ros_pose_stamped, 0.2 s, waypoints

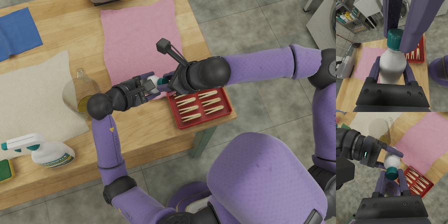R 400 82 314, 41 50 -77, 72 -69 -7, 26. L 430 108 257, 32 -80 -50, -87 -4 -49, 46. Camera 96 175 994, 31 -11 -94, -31 -95 0
right_pose: {position: {x: 0.4001, y: 0.0821, z: 0.3139}, orientation: {x: -0.869, y: -0.358, z: -0.300, w: 0.161}}
right_gripper: {position: 0.0263}
left_pose: {position: {x: 0.4305, y: 0.1083, z: 0.2575}, orientation: {x: 0.540, y: -0.678, z: 0.478, w: 0.144}}
left_gripper: {position: 0.0458}

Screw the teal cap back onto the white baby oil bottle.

right_pose: {position: {x: 0.4011, y: 0.0825, z: 0.3128}, orientation: {x: -0.925, y: -0.166, z: -0.261, w: 0.220}}
right_gripper: {position: 0.0004}
left_pose: {position: {x: 0.4302, y: 0.1072, z: 0.2579}, orientation: {x: 0.541, y: -0.678, z: 0.477, w: 0.142}}
left_gripper: {position: 0.0359}
